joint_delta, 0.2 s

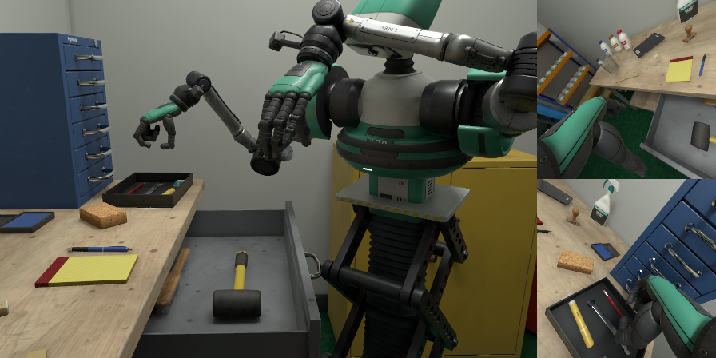R joints -15 43 65 129 50 -95 17, 330 -553 280, 13 -6 -99, 84 -53 15, 14, tips 16 24 106, 18 62 106, 7 43 73, -10 40 65, -21 39 58. L joints 112 25 -78 108 71 -98 79, 467 -10 372, 0 0 -100, -100 0 0, 96, tips 15 12 123, 21 -106 124, 4 -106 125, -13 -107 122, -28 -104 102. Torso joints 238. Camera 1034 411 493, -75 -61 -25, -63 78 0

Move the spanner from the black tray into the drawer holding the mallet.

R496519466483447477577501t501502501i499505502m500500501r500500500l500500501
